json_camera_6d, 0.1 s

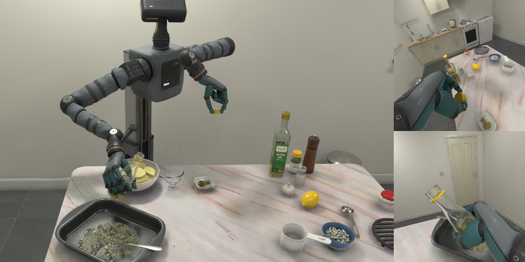R -219 185 1279, 57 81 -14, -41 13 -90, 13, tips 16 30 123, 21 62 125, 5 55 121, -12 65 120, -28 76 109. L 76 -80 1461, 3 99 12, -99 5 -13, 13, tips 16 -27 124, 16 -64 125, 7 -45 63, -10 -43 56, -22 -42 51. Camera 889, 6 -89 -45
{"right": {"position": [-0.219, 0.185, 1.279], "rotation": [0.714, -0.571, -0.406, -0.410, 0.130, -0.903], "gripper": 0.013, "thumb": [0.016, 0.030, 0.123], "index": [0.021, 0.062, 0.125], "middle": [0.005, 0.055, 0.121], "ring": [-0.012, 0.065, 0.120], "little": [-0.028, 0.076, 0.109]}, "left": {"position": [0.076, -0.080, 1.461], "rotation": [0.134, 0.116, -0.984, -0.990, 0.049, -0.129], "gripper": 0.013, "thumb": [0.016, -0.027, 0.124], "index": [0.016, -0.064, 0.125], "middle": [0.007, -0.045, 0.063], "ring": [-0.010, -0.043, 0.056], "little": [-0.022, -0.042, 0.051]}}

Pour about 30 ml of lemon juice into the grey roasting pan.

{"right": {"position": [-0.262, 0.199, 1.254], "rotation": [0.741, -0.496, -0.452, -0.467, 0.103, -0.878], "gripper": 0.000, "thumb": [0.018, 0.053, 0.116], "index": [0.021, 0.050, 0.121], "middle": [0.005, 0.053, 0.120], "ring": [-0.012, 0.061, 0.118], "little": [-0.028, 0.073, 0.109]}, "left": {"position": [0.076, -0.080, 1.461], "rotation": [0.134, 0.116, -0.984, -0.990, 0.049, -0.129], "gripper": 0.000, "thumb": [0.020, -0.059, 0.111], "index": [0.021, -0.032, 0.110], "middle": [0.007, -0.044, 0.063], "ring": [-0.010, -0.043, 0.056], "little": [-0.022, -0.042, 0.051]}}
